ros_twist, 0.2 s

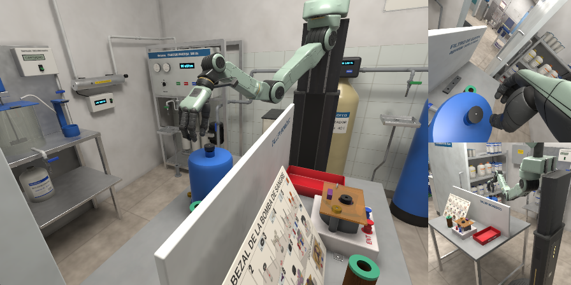R 801 -311 320, 4 -6 -100, 99 -10 5, 38, tips 19 27 149, 31 84 150, 8 84 150, -13 49 80. Base. Camera 1381 85 576, -80 -46 -38, -47 88 -5

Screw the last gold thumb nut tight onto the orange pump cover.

twist: {linear: {x: -0.042, y: -0.196, z: -0.111}, angular: {x: 0.01, y: -0.07, z: -0.16}}
gripper: {position: 0.038}
thumb: {thumb_x: 0.000, thumb_y: 0.000, thumb_z: 0.000}
index: {index_x: 0.000, index_y: 0.000, index_z: 0.000}
middle: {middle_x: 0.000, middle_y: 0.000, middle_z: 0.000}
ring: {ring_x: 0.000, ring_y: 0.000, ring_z: 0.000}
cmd_vel: {linear: {x: 0.000, y: 0.000}, angular: {z: 0.00}}
